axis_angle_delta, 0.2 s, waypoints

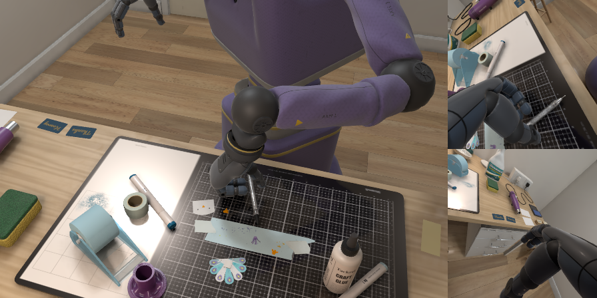R 458 13 900, 0 0 -100, 100 0 0, 83, tips 17 -11 104, 26 92 107, 7 92 107. L 444 473 771, -39 16 -91, -83 36 42, 18, tips 16 -1 106, 26 -34 96, 7 -34 96. Camera 697 884 1338, -34 -64 -69, -88 47 0

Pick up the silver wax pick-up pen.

right rotation: 0.71 -0.70 0.09 0.1
left position: 0.0 0.1 -0.5; rotation: -0.10 -0.04 -0.99 0.3; gripper: 1.8; thumb: 0.0 0.0 0.0; index: 0.0 -0.1 0.0; middle: 0.0 0.1 0.0
